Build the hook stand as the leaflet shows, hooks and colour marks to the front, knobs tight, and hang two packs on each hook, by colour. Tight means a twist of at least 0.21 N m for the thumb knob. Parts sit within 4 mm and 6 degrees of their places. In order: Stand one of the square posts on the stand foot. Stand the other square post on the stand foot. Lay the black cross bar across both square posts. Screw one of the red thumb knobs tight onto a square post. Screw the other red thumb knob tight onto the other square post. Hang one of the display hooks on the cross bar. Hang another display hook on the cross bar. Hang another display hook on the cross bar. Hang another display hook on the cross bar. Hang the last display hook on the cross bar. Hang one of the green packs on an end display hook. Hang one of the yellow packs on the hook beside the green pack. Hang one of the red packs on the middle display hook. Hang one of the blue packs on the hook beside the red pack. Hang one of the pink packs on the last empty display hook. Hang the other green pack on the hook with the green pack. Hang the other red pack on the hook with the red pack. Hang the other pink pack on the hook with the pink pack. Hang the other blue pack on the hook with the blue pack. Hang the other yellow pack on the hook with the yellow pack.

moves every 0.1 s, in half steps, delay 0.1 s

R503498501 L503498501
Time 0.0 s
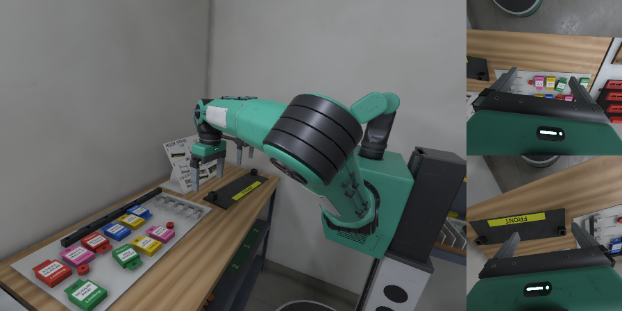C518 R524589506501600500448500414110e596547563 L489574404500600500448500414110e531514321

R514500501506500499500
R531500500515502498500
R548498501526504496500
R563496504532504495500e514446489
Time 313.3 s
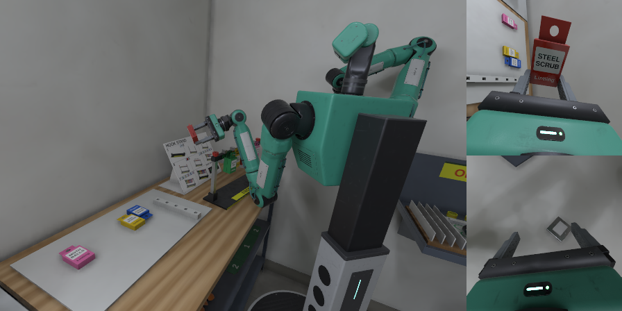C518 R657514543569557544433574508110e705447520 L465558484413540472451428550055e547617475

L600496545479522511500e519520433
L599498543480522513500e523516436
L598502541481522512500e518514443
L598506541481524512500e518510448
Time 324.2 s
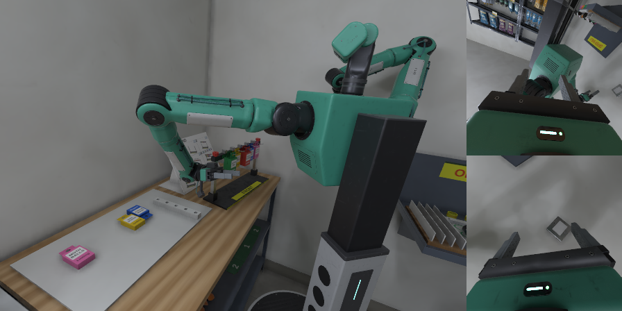C518 R656514543569557544433574508110e705447520 L509585445591488460542518589065e447512416

L441528461519504533500
L439530462519504533500
L435532462519504533500
L430532462519504533500
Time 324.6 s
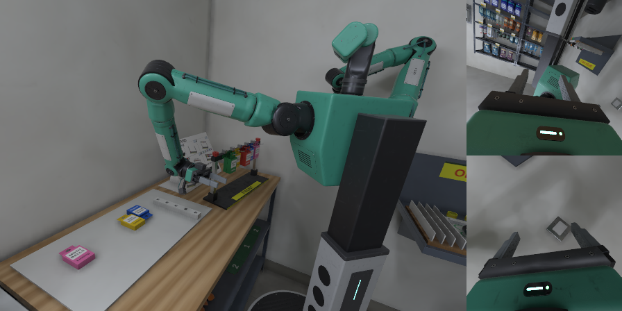C518 R656514543569557544433574508110e705447520 L498591438590513458540516590065e449500419

L428534461519504533500
L426536462519504533500
L422536464519504533500
L417536462519502533500
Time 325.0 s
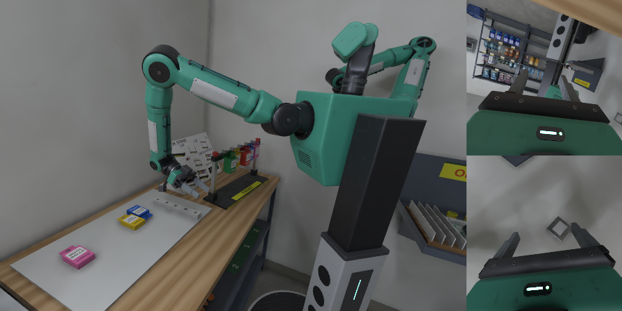C518 R656514543569557544433574508110e705447520 L479600428581544460538513591065e453488419

L415538463519502533500
L411540463518504534500
L408540462518504534500
L404542464520504534500
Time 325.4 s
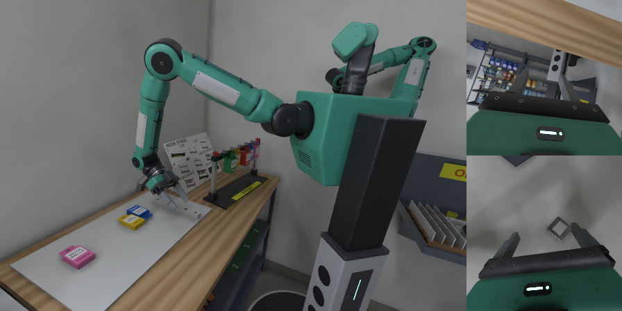C518 R656514543569557544433574508110e705447520 L460609420566567466537510592065e454486417

L402542463520504534500
L400542464519504533500
L401542466518502531500
L399542467516502530500
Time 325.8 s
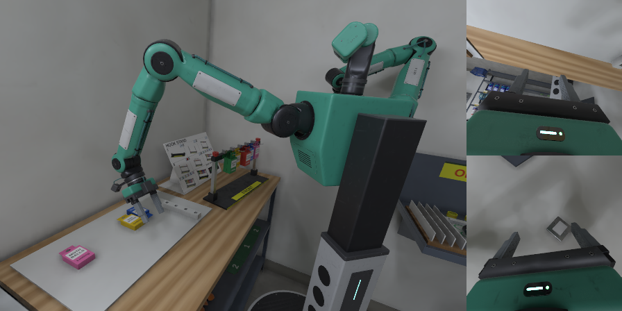C518 R656514543569557544433574508110e705448520 L441617413549583474538506592065e454488414

L399542467516502530500
L400540469518502529500
L401540471518504529500
L401540471515504528500
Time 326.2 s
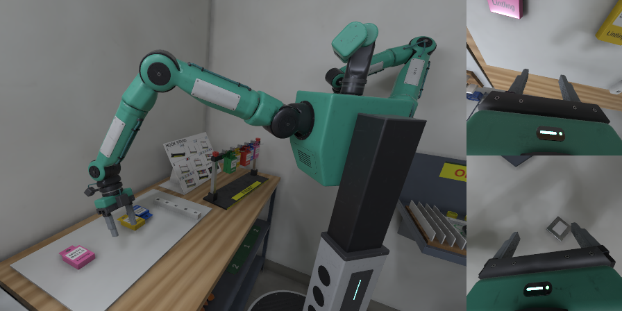C518 R656514543569557544433574508110e705448520 L415628404527595486539503592065e452498409

L401540471514502527500
L405538473516500526500
L410534475515502524500
L432524482509502518500
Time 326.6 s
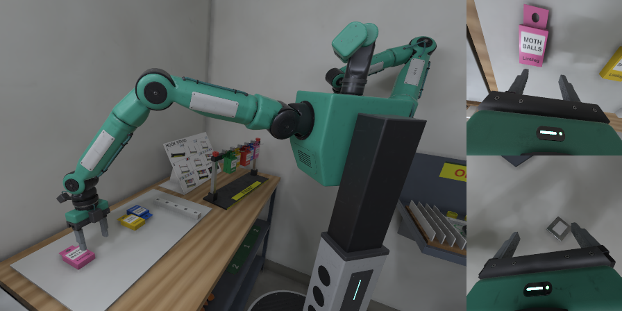C518 R656514543569557544433574508110e705448520 L396635398510599494540501592065e450508407

L459516490507500512500
L482508496
hold
hold
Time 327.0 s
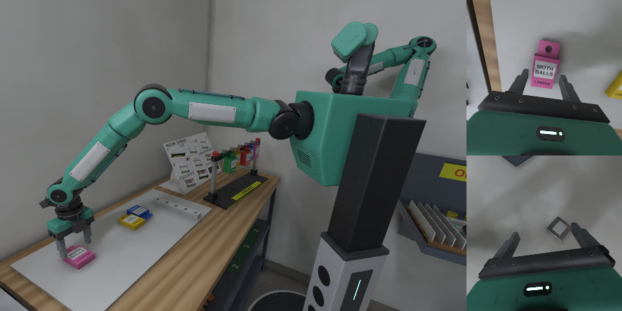C518 R656514543569557544433574508110e705448520 L385639395500600499540501592065e449517408

hold
hold
L504502498
L504508498
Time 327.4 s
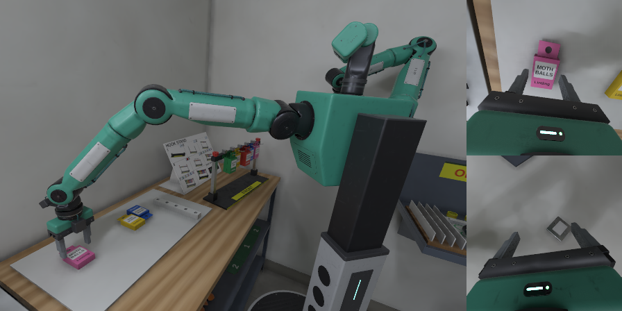C518 R656514543569557544433574508110e705448520 L385640395500600499540501592065e449517408

L504508498
L504508498
L504506498
L504506498
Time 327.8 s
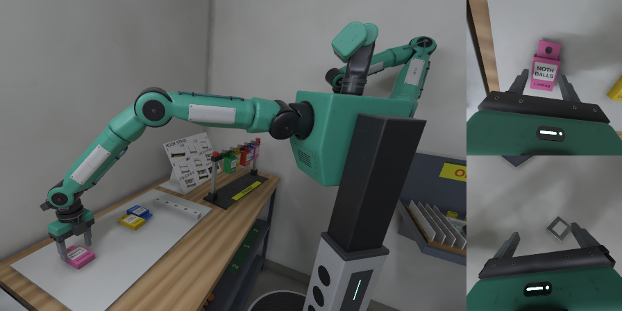C518 R656514543569557544433574508110e705448520 L386642395500600499540501592065e449519408

L504506498
L504508498
L502508499
L502508499
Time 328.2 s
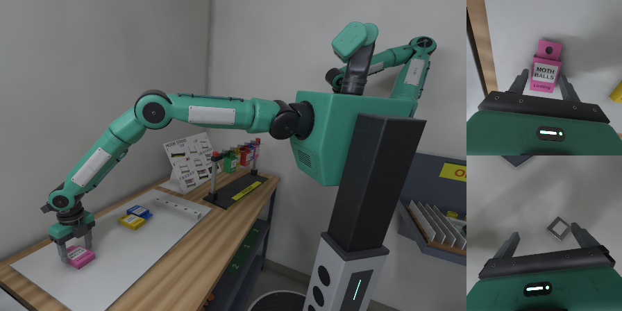C518 R656514543569557544433574508110e705448520 L386644395500600499540501592065e448521409

L502508499
L502508499
L504508498
L504508498
